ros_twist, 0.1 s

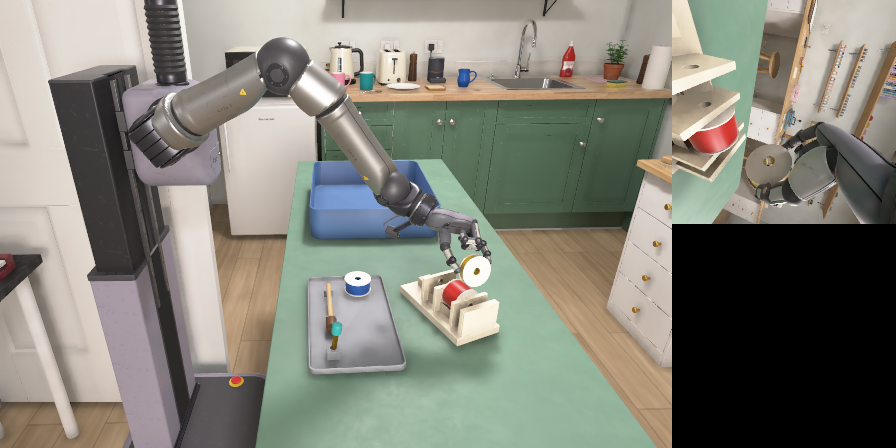R 642 -305 150, 29 -72 -63, 95 30 10, 34, tips 12 7 105, 12 69 105, 5 38 53, -8 36 47. Base. Camera 385 -1049 583, 1 90 -43, 100 -2 -1

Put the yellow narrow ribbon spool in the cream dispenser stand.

twist: {linear: {x: 0.011, y: -0.001, z: -0.049}, angular: {x: -0.27, y: 0.10, z: 0.19}}
gripper: {position: 0.019}
thumb: {thumb_x: 0.000, thumb_y: 0.000, thumb_z: 0.000}
index: {index_x: 0.000, index_y: 0.000, index_z: 0.000}
middle: {middle_x: 0.000, middle_y: 0.000, middle_z: 0.000}
ring: {ring_x: 0.000, ring_y: 0.000, ring_z: 0.000}
cmd_vel: {linear: {x: 0.000, y: 0.000}, angular: {z: 0.00}}
